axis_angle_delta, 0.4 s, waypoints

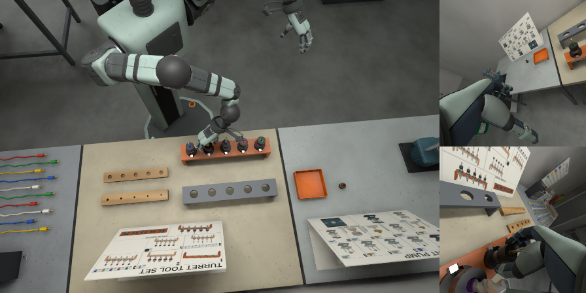R 435 -102 145, -1 0 -100, -32 -95 0, 46, tips 12 10 105, 20 69 106, 5 69 106, -8 34 55. L 430 346 354, 0 0 -100, -100 0 0, 81, tips 13 10 103, 18 -89 104, 3 -89 105, -11 -90 102. Base. Camera 711 -310 1087, -24 24 -94, 71 71 0

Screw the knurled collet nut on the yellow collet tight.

right position: -0.1 0.0 4.8; rotation: -0.01 -0.01 1.00 29.7; gripper: 4.6; thumb: 0.0 0.0 0.0; index: 0.0 0.1 0.0; middle: 0.0 0.0 0.0; ring: 0.0 0.0 0.0
left position: 0.0 -0.1 0.0; rotation: 0.70 -0.71 -0.01 0.1
base: 0.0 0.0 0.0
